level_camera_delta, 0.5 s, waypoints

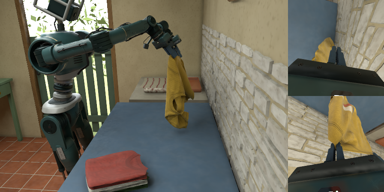R 143 219 1277, 59 81 5, -47 29 83, 5. L 211 264 1523, 49 86 -10, 83 -50 -25, 4. Base. Camera 1449, -1 32 95, 100 4 0

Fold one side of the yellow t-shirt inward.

R450570509497499512497 L453569514502500511502
